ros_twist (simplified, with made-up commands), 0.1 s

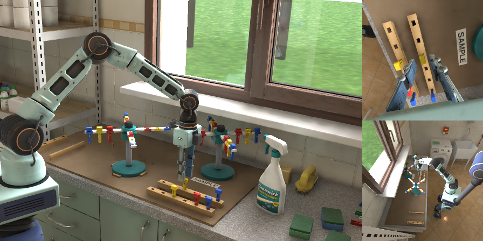R 553 -163 997, 0 1 -100, 94 33 0, 36. Base. Camera -347 -1251 1695, 59 74 -33, 79 -61 4

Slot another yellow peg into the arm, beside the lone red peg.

twist: {linear: {x: 0.001, y: 0.000, z: -0.034}, angular: {x: 0.00, y: 0.00, z: 0.00}}
gripper: {position: 0.036}
cmd_vel: {linear: {x: 0.000, y: 0.000}, angular: {z: 0.00}}
